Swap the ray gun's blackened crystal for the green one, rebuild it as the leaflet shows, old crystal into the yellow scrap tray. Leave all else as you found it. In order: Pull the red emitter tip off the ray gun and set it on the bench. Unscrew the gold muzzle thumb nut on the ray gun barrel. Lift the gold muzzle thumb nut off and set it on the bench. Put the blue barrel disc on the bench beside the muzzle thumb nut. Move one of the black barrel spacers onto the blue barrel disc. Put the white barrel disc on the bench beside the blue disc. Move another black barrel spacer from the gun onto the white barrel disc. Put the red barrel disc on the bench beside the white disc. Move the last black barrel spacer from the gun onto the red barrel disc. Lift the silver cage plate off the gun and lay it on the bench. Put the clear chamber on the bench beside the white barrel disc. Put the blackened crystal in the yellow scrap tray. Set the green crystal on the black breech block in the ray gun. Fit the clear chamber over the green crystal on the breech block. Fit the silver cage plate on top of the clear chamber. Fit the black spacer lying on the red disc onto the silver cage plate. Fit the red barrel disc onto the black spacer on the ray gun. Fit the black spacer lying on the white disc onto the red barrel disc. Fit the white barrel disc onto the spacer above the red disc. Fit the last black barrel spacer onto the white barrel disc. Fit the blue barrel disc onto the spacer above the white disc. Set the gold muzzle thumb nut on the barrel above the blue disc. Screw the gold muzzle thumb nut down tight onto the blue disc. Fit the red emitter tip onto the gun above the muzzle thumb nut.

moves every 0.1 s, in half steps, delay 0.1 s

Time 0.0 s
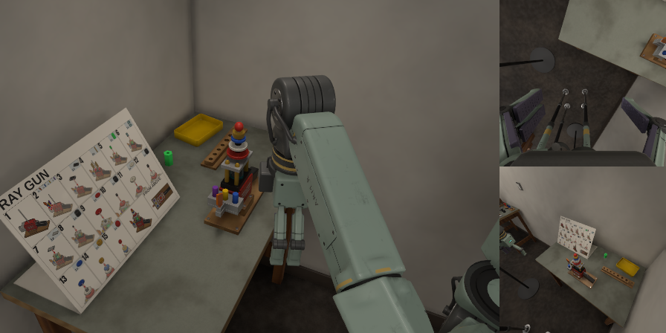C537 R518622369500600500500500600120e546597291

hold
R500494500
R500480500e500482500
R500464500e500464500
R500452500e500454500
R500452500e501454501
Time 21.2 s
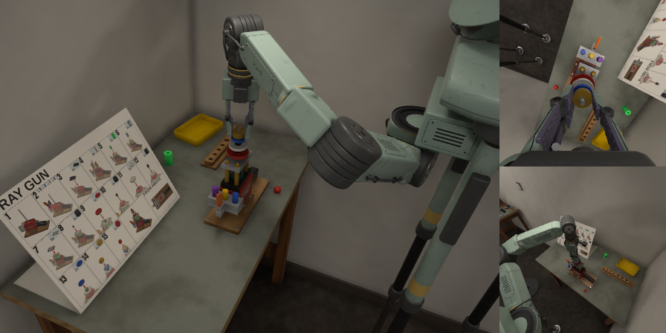C537 R497632464499600501402500479030e542593388

R502500496498384498500e494506501
R502500496498386498500e498502502
R502500496498384498500e502496502
R504500498500384498500e502498500
R504500498500384498500e500500500
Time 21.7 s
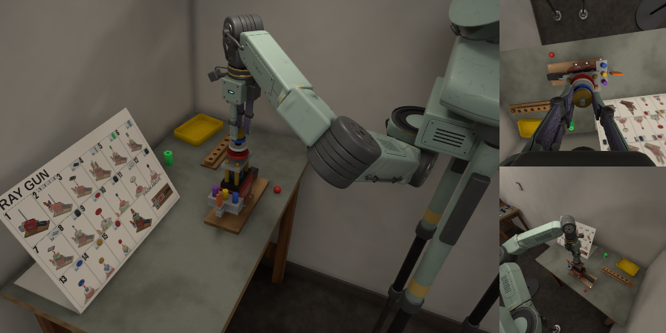C537 R497632464499600500470500405030e542593388

R504500498500386498500e498502500
R502500498500388500500e498504500
R502500500500384500500e502496500
R502500500500386500500e500498500
R502500500500386500500e496506500
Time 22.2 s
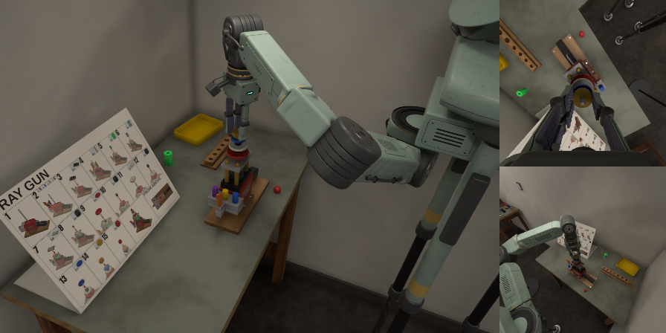C537 R497632463500600500568500427030e542593388

R502500500500388500500e500500500
R500500500500388500500e500500500
R500500500500394500500e498502500
R500500500500432500500
Re498502500
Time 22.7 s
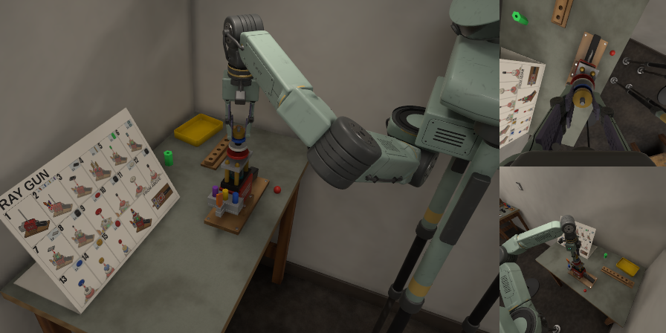C537 R498632463500600500599500515030e542593388

hold
hold
R500500500500502500510
R500500500500510500506
R500500500500548500500
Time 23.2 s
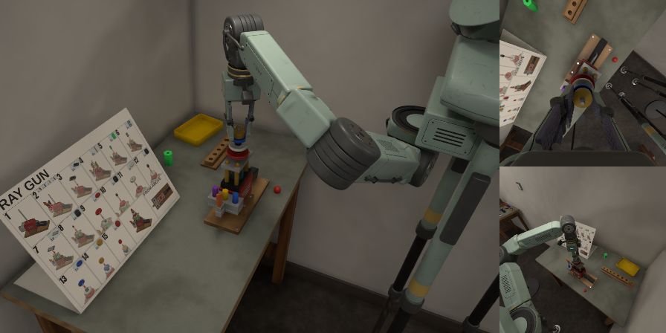C537 R498632463500600500598500519032e541594388

R500500500500588500500
R498500502500610500500
R498500500500614500500e484522503
R500502500500614500500e498502502
R502500500500610500500e500502500
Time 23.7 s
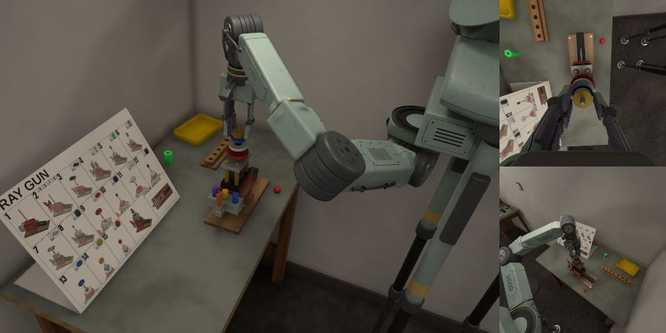C537 R497632463500600500579500439036e537601388

R500500500500614500500e500500500
R500500500500614500500e498502500
R500500500500610500500e500498500
R500500500500612500500e502494502
R500500500500612500500e500498502
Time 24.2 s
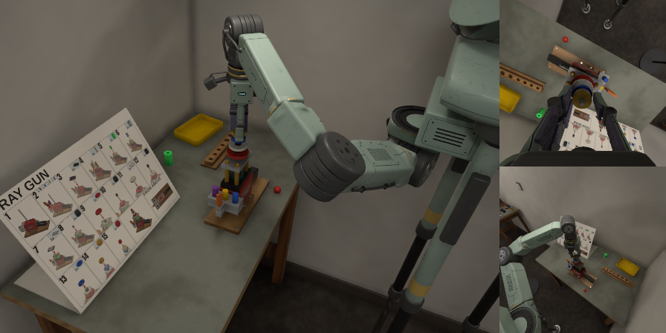C537 R498632463500600500488500401036e537600388

R500500500500614500500e500498502
R500500500500614500500e498502500
R500500500500610498500e500500500
R500500500500612498500e502498500
R500500500500612500500e498504500
